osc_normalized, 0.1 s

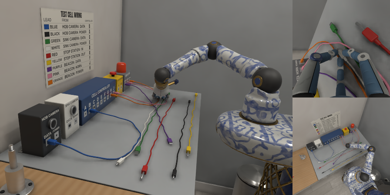R 543 -223 16, 12 -74 -67, -10 66 -75, 14, tips 0 -18 147, 13 4 146, -12 4 145. Base. Camera 312 1050 433, 23 -92 -32, -96 -26 7

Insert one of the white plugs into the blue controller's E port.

[0.000, -0.001, -0.004, 0.000, 0.000, 0.000, 0.95, 0.000, 0.034, -0.022, -0.056, -0.035, -0.030, 0.063, -0.041, -0.037, 0.000, 0.000, 0.000]
